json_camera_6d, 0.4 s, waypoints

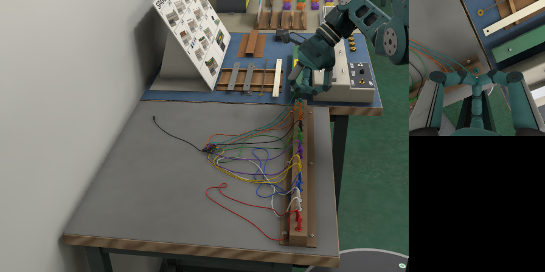R 260 -116 1291, -14 75 65, 90 -17 40, 0, tips 0 -10 136, 8 5 136, -5 3 135. Base. Camera 677, -6 -84 -54
{"arm": {"position": [0.260, -0.116, 1.291], "rotation": [-0.410, -0.638, 0.652, 0.901, -0.174, 0.397], "gripper": 0.000, "thumb": [0.000, -0.010, 0.136], "index": [0.008, 0.005, 0.136], "middle": [-0.005, 0.003, 0.135]}, "base": [0.000, 0.000, 0.000]}

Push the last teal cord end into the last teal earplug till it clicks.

{"arm": {"position": [0.254, -0.105, 1.305], "rotation": [-0.413, -0.661, 0.627, 0.894, -0.164, 0.416], "gripper": 0.000, "thumb": [0.000, 0.000, 0.130], "index": [-0.007, 0.001, 0.126], "middle": [0.009, -0.004, 0.119]}, "base": [0.000, 0.000, 0.000]}
